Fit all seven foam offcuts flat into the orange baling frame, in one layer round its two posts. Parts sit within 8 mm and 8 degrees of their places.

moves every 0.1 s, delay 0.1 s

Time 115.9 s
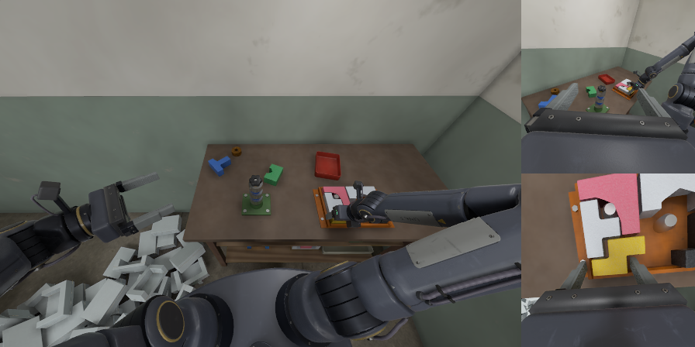C551 R574667330497595532600505498080e591545272 L442588309580513559560490421110e427534220

R500499500500500500530
hold
hold
hold
hold
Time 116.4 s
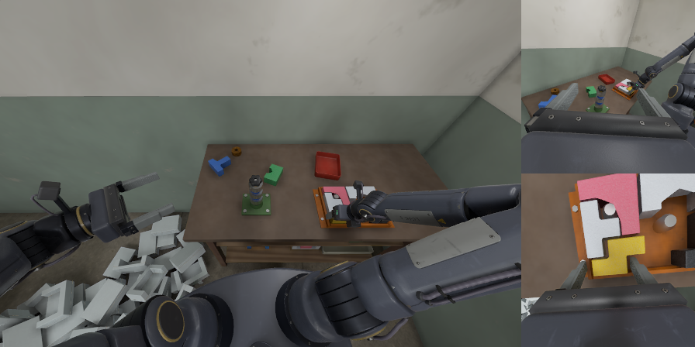C551 R574667330497595532600505498080e591545272 L442588309580513559560490421110e427534220

hold
hold
hold
R497502499
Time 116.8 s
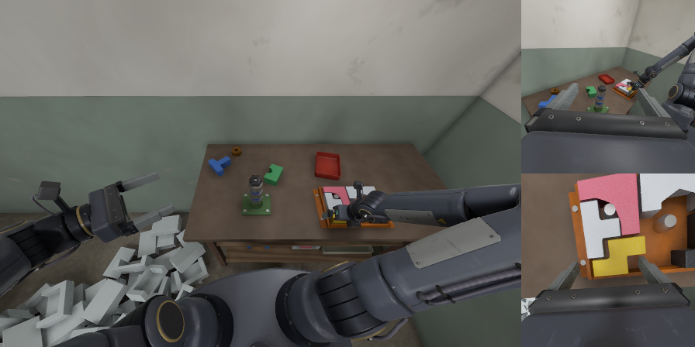C551 R574667330497595532600505498110e591545272 L442588309580513559560490421110e427534220

R492505499500500499500
R489507500
R490508500
R493506500
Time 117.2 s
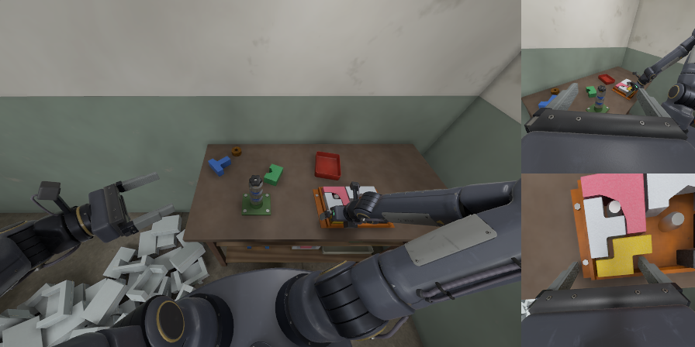C551 R571668330497595532600504498110e592546275 L442588309580513559560490421110e427534220

R495503500
R495500501
R496500502
R499500501
